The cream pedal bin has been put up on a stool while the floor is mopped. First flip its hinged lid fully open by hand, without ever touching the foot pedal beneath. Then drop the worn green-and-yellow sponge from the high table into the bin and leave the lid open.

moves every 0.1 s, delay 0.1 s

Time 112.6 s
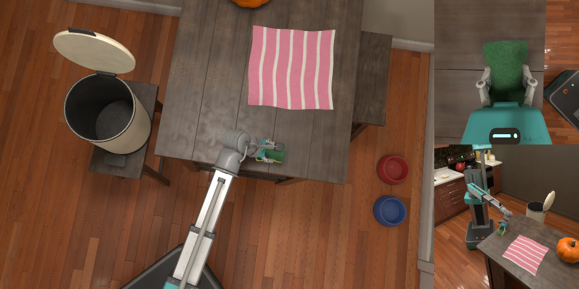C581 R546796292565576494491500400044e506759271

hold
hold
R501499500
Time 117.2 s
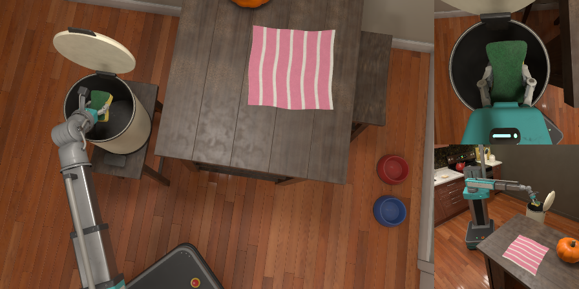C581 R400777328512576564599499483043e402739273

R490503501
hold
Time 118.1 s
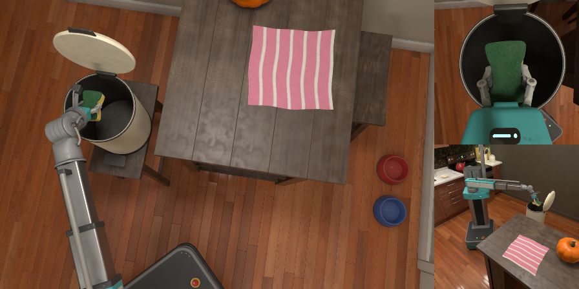C581 R395778329508579561599500486043e399739276

hold
hold
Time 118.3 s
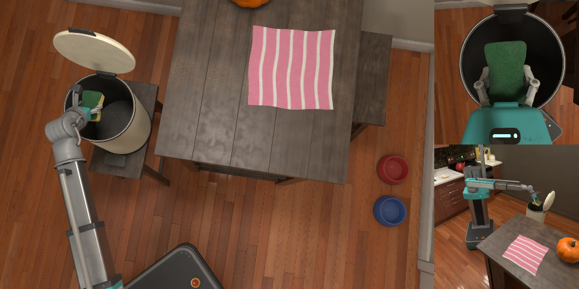C581 R395778329508579561599500486053e399739276

hold
hold
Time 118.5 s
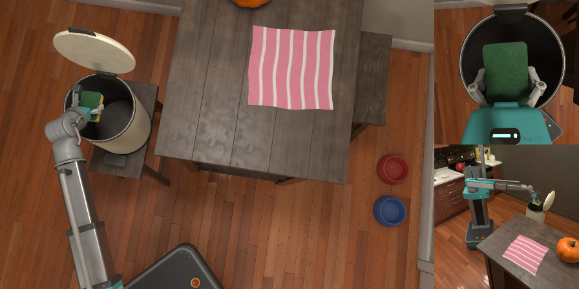C581 R395778329508579561599500486066e399739276

hold
hold
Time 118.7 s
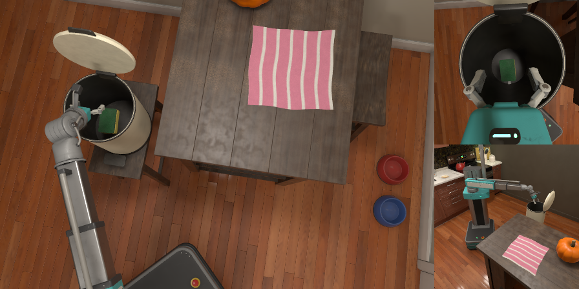C581 R395778329508579561599500486070e399739276

R501499495501500500500
R503498487502499501500
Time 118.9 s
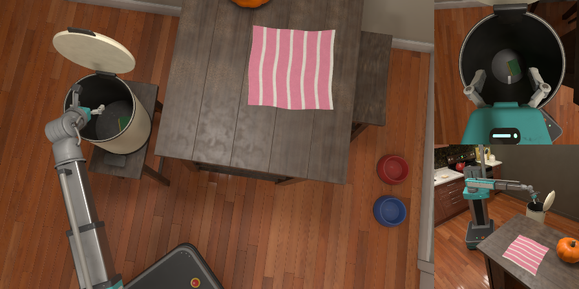C581 R395778329508579561599500486070e399739276

R506496477504499501500
R508494469505498501500
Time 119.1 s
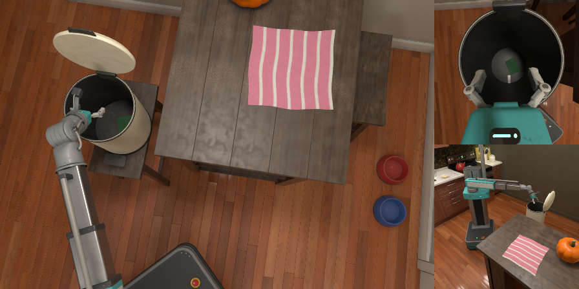C581 R396778325507578562599501486070e400739273

R510493462506498502500
R511492457507498503500
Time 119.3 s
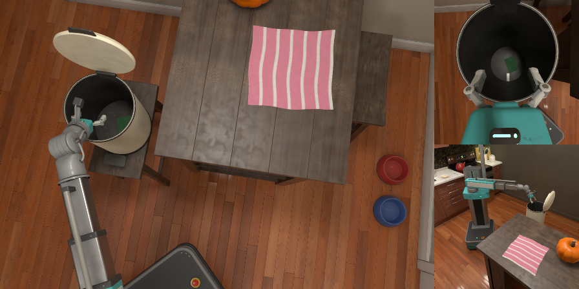C581 R398776318506575566599503488070e402739265

R511492457507497502500
R510492462506497502500
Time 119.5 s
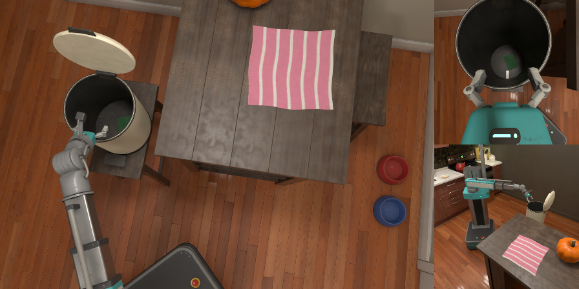C581 R401774308503572570599506490070e406739253

R507494471505498502500
R505495479504499501500
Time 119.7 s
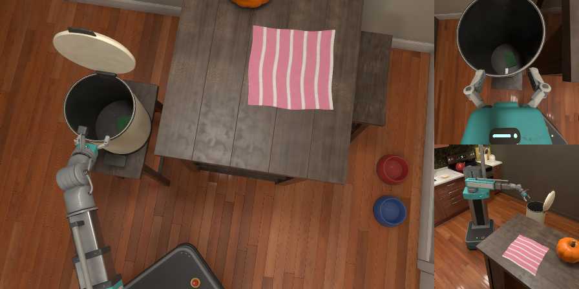C581 R403773300501569573599507492070e409739243

R503497487
R502499495
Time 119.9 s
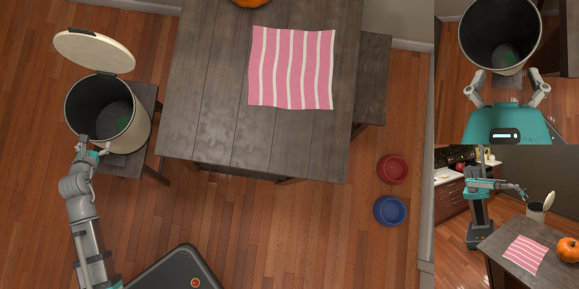C581 R403772296500567575599508493070e411739237

hold
R500500500
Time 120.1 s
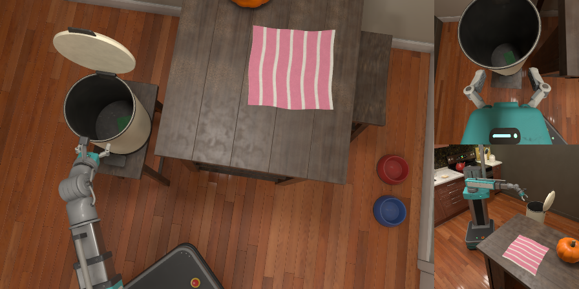C581 R404772295500566575599508493070e411739235

hold
hold
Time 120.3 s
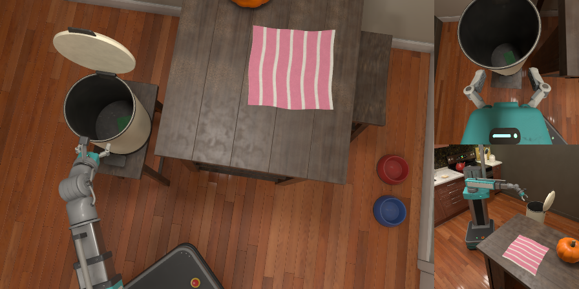C581 R404772295500567575599508493070e411739235

hold
hold
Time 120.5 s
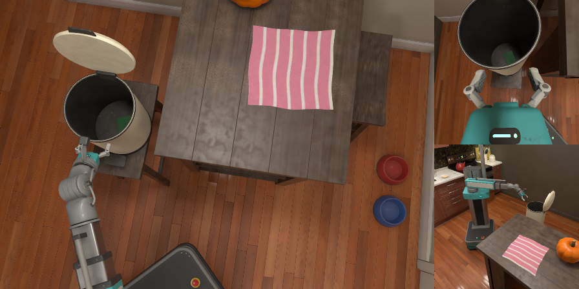C581 R404772295500567575599508493070e411739235

hold
hold
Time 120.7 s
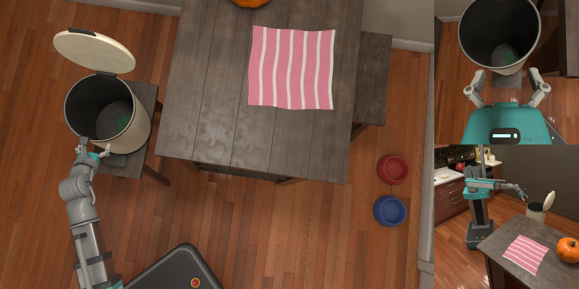C581 R404772295500567575599508493070e411739235

hold
hold
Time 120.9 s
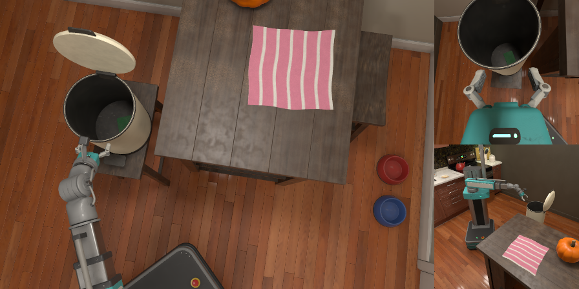C581 R404772295500567575599508493070e411739235

done
